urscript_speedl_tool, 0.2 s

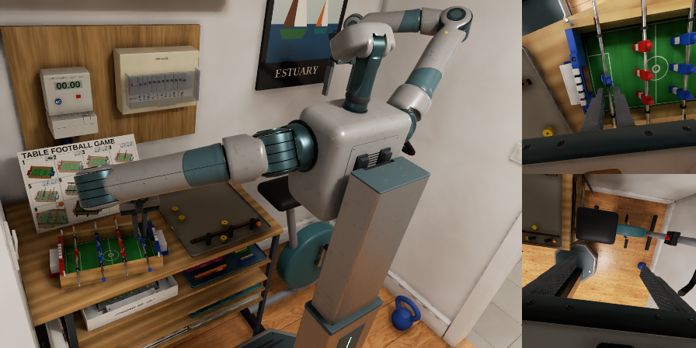R 387 527 1528, 0 100 0, 82 0 57, 128. L -304 1006 1084, 0 100 1, -91 1 -41, 17. Base. Camera 1903, 7 53 84, 99 -14 0

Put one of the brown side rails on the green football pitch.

speedl(in_tool([0.000, 0.000, 0.000, 0.00, 0.00, 0.00]), a=5) # right
rq_move(0) # right
speedl(in_tool([0.000, 0.000, 0.000, 0.00, 0.00, 0.00]), a=5) # left
rq_move(221) # left
set_base([0.000, 0.000, 0.00])
